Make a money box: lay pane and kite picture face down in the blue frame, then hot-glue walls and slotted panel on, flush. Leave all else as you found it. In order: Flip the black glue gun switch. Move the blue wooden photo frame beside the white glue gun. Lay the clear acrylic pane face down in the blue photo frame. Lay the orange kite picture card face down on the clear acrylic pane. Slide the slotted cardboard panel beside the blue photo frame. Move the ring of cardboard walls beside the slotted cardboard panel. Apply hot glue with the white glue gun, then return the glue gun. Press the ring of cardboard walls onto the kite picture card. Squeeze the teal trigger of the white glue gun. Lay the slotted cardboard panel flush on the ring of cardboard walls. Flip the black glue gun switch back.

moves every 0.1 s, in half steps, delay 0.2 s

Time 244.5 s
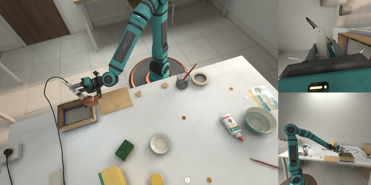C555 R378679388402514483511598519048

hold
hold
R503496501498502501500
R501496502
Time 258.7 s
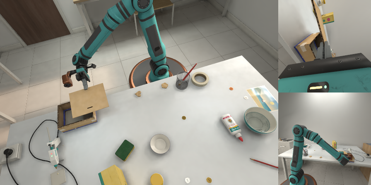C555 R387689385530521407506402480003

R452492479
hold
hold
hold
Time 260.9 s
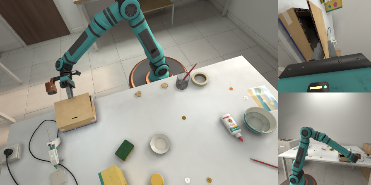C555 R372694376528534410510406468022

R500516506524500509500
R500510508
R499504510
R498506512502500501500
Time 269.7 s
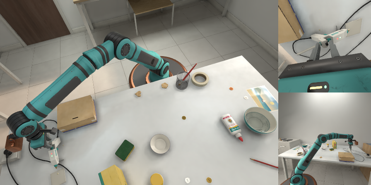C555 R360694309491599495532498405027

hold
R503496503500500500497
hold
R501496503500500500497
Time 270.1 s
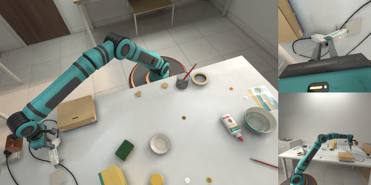C555 R360694309491599495532498405021

hold
R501498503499500502497
hold
R502496501500500500497
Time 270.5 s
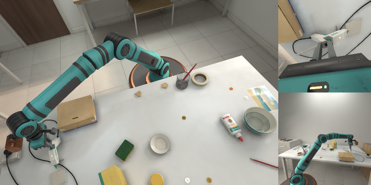C555 R360694309491599495532498405016

hold
R502498501500500500497
hold
R501498503498500499497
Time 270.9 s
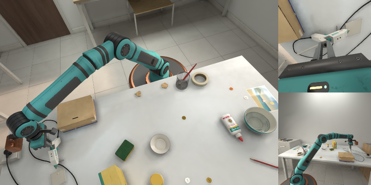C555 R360694309490599496532499405014

hold
hold
R502498501500500500497
hold
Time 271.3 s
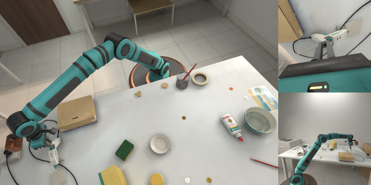C555 R360694309491599495532498405014

hold
R501496503
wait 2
R502496501500500500497
R502496501500500500514
hold
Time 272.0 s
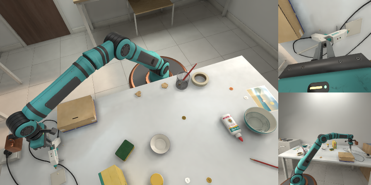C555 R360694309491599496532499405014

hold
hold
hold
R503486503
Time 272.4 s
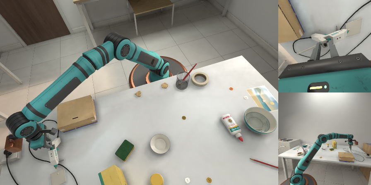C555 R360694309491599496532499405028

R504474506497500501506
R516454516498500499500
R528442530501500498511
R545436549501500496500
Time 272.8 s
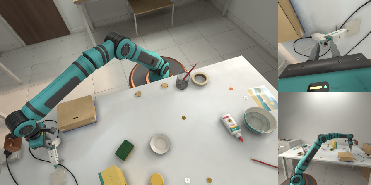C555 R360690310491599495532498405034

R558440566504500495512
R566444575504500493500
R567446577505500491509
R564450574505500491500
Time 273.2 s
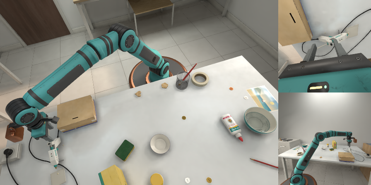C555 R370679321494600497532499405057

R557452568504500493504
R547462554504500495500
R533472539501500496500
R520484523501500496500
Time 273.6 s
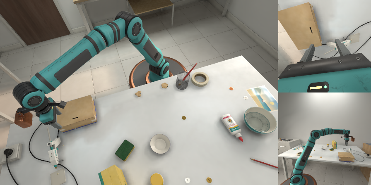C555 R381671333498600499532500405070

hold
hold
hold
hold
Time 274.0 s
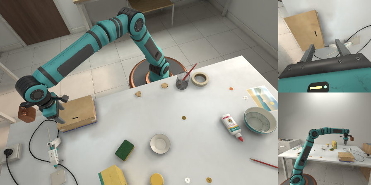C555 R383670336500600500532500405070

hold
hold
hold
hold
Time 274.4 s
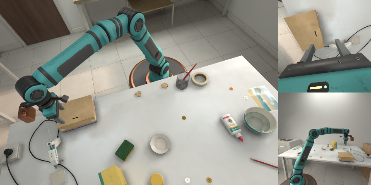C555 R383669336500600500532500405070

hold
hold
hold
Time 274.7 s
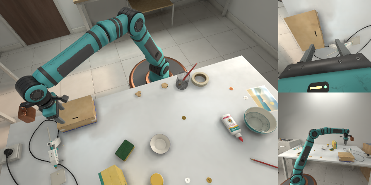C555 R383669336500600500532500405070

hold
hold
hold
hold
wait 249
done
